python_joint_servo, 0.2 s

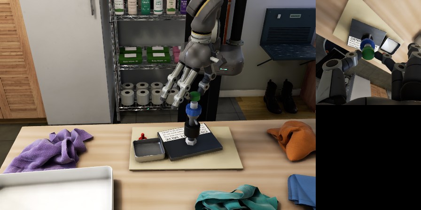R joints -3 14 -7 102 -21 75 23, 568 -37 239, 3 -3 -100, 67 -74 4, 30, tips 0 -28 175, 30 106 171, 0 25 177, -30 104 172. Torso joints 694. Camera 1445 -56 749, -83 -10 -54, -12 99 1
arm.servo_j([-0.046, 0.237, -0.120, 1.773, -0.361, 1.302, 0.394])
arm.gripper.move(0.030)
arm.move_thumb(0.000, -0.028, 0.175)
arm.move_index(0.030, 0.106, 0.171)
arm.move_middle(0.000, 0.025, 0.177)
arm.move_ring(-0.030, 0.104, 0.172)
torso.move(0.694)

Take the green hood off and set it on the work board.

arm.servo_j([-0.069, 0.207, -0.132, 1.751, -0.390, 1.370, 0.497])
arm.gripper.move(0.015)
arm.move_thumb(0.000, -0.015, 0.171)
arm.move_index(0.030, 0.103, 0.173)
arm.move_middle(0.000, 0.005, 0.170)
arm.move_ring(-0.030, 0.101, 0.174)
